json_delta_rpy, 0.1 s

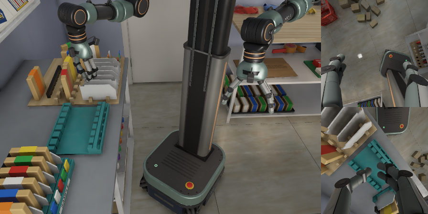R 388 -258 215, 0 0 -100, 1 100 0, 11, tips 0 -15 146, 12 14 147, -12 14 147. L 203 309 221, 16 16 -98, 21 -97 -12, 126, tips 0 75 145, 12 -74 147, -12 -74 147. Base. Camera 881 442 741, -62 -44 -65, -58 82 0

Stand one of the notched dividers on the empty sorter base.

{"right": {"position": {"x": -8.9, "y": -7.0, "z": -8.8}, "rotation": {"roll": 0.6, "pitch": -0.1, "yaw": -5.2}, "grip": 0.10}}
